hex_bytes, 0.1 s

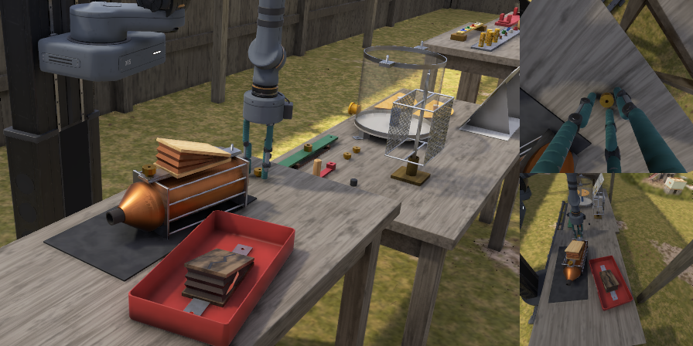R 39 621 1429, 0 100 0, 54 0 84, 43. Base. Camera 638, 3 40 91, 100 -6 0

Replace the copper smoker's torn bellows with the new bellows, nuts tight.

7FF7FD807800800800AAE800800800
